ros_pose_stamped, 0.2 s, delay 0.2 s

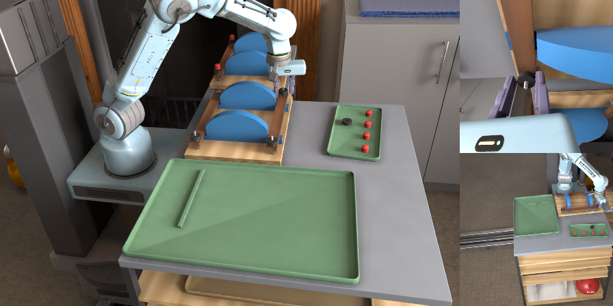R 499 178 59, 0 0 -100, -98 -18 0, 34. Base. Camera 638 -971 654, -21 79 -58, 98 21 -6
pose: {position: {x: 0.4990, y: 0.1782, z: 0.0587}, orientation: {x: 0.770, y: -0.638, z: 0.001, w: 0.001}}
gripper: {position: 0.0340}
base: {forward: 0.0000, left: 0.0000, turn_left: 0.000}

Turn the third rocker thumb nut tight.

pose: {position: {x: 0.5064, y: 0.1684, z: 0.0588}, orientation: {x: 0.962, y: -0.273, z: 0.001, w: 0.001}}
base: {forward: 0.0000, left: -0.0001, turn_left: 0.000}
